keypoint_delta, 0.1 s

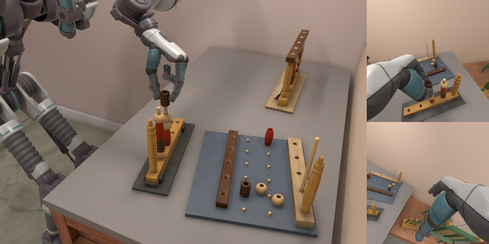R -195 116 422, 0 100 0, 89 0 -46, 119, tips 21 -14 152, 30 130 154, 6 130 155. L -50 419 735, -10 92 -38, -97 0 25, 8, tips 22 -39 153, 23 -80 155, 8 -55 79. Base. Camera 627, 0 57 82, 100 0 0

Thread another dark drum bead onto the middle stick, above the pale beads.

R500500500t500500500i500500500m500500500 L500523500508500498493500502t501491498i501509498m500500500
